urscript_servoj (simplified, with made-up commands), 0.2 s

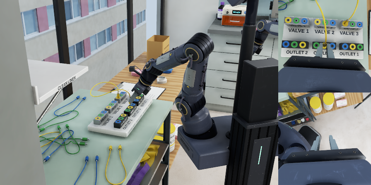R joints -22 -18 -15 113 -11 70 -38, 331 -238 212, 26 26 -93, 71 -71 0, 30. L joints 22 -28 -9 139 -56 36 56, 242 436 103, 33 44 -84, 80 -60 0, 12. Torso joints 413. Base. Camera -1197 779 788, 89 -23 -40, -26 -97 -1
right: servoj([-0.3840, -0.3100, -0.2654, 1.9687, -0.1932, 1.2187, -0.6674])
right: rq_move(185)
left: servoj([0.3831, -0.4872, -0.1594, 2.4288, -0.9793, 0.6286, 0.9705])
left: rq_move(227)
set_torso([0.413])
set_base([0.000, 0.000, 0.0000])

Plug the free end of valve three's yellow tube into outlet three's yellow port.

left: rq_move(254)
set_base([0.000, 0.000, 0.0002])
